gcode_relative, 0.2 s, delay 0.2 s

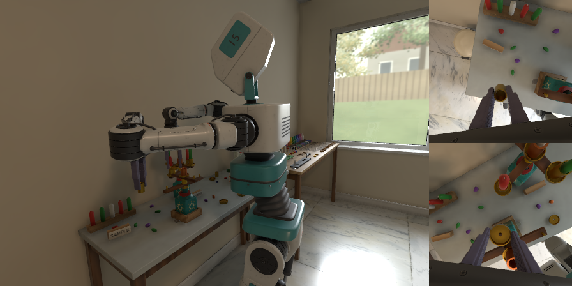R 469 27 246, 0 0 -100, -73 -69 0, 47. L 445 274 232, 0 0 -100, 17 -99 0, 26. Base. Camera -227 881 528, 47 -87 -16, -88 -47 -4

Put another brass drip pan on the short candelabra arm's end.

T1 G91 G1 X-0.1 Y-0.5 Z-10.6 A0.0 B0.0 C0.0 S37.3
T2 G91 G1 X0.0 Y0.0 Z0.0 A0.0 B0.0 C0.0 S0.0
